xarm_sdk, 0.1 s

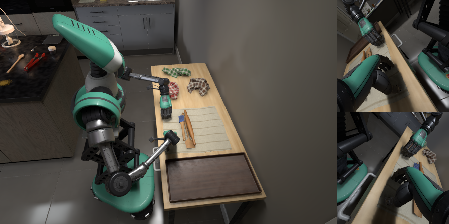R 335 -128 875, 0 0 -100, 0 100 0, 60, tips 15 9 124, 21 84 125, 4 84 125, -13 85 122, -27 87 109. L 334 129 875, 0 -1 -100, 1 100 -1, 60, tips 15 -9 125, 21 -84 125, 4 -84 125, -13 -85 122, -28 -86 109. Base. Camera 268 -848 1863, 7 71 -70, 99 -10 0
right.set_servo_cartesian([334.6, -128.3, 874.8, 179.9, -0.2, 180.0])
right.set_gripper_position(532)
right.move_thumb(15.1, 9.1, 124.3)
right.move_index(20.8, 84.1, 124.7)
right.move_middle(4.2, 84.3, 125.0)
right.move_ring(-12.5, 84.6, 121.7)
right.move_little(-27.4, 86.6, 109.1)
left.set_servo_cartesian([333.7, 128.8, 875.1, -179.5, -0.1, 179.6])
left.set_gripper_position(528)
left.move_thumb(15.2, -9.3, 124.8)
left.move_index(21.1, -84.0, 125.2)
left.move_middle(4.0, -83.8, 125.4)
left.move_ring(-12.5, -85.0, 121.6)
left.move_little(-27.6, -86.4, 109.2)
base.move(0.0, 0.0, 0.0)

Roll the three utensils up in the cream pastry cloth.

right.set_servo_cartesian([334.9, -125.8, 872.5, 179.7, -0.3, 180.0])
right.set_gripper_position(439)
right.move_thumb(15.1, 14.5, 124.3)
right.move_index(20.8, 78.1, 124.7)
right.move_middle(4.2, 79.8, 124.9)
right.move_ring(-12.5, 79.6, 121.7)
right.move_little(-27.4, 81.7, 109.1)
left.set_servo_cartesian([334.2, 127.3, 872.8, -179.5, -0.3, 179.5])
left.set_gripper_position(449)
left.move_thumb(15.2, -13.2, 124.5)
left.move_index(21.1, -78.9, 125.2)
left.move_middle(4.0, -78.9, 125.3)
left.move_ring(-12.5, -80.0, 121.6)
left.move_little(-27.6, -81.5, 109.2)
